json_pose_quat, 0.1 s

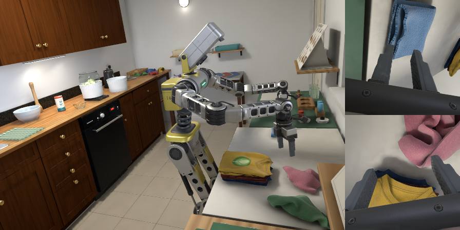R 542 -278 923, 6 3 -100, 49 -87 1, 80. L 533 276 889, -2 -67 -74, -1 -74 67, 26. Base. Camera 519 -1425 1501, -38 87 -31, 92 36 -14
{"right": {"position": [0.542, -0.278, 0.923], "rotation": [0.005, -0.966, -0.255, -0.032], "gripper": 0.080}, "left": {"position": [0.533, 0.276, 0.889], "rotation": [0.359, 0.933, -0.007, -0.006], "gripper": 0.026}, "base": [0.000, 0.000, 0.000]}

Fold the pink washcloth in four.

{"right": {"position": [0.545, -0.278, 0.916], "rotation": [0.003, -0.945, -0.326, -0.030], "gripper": 0.071}}
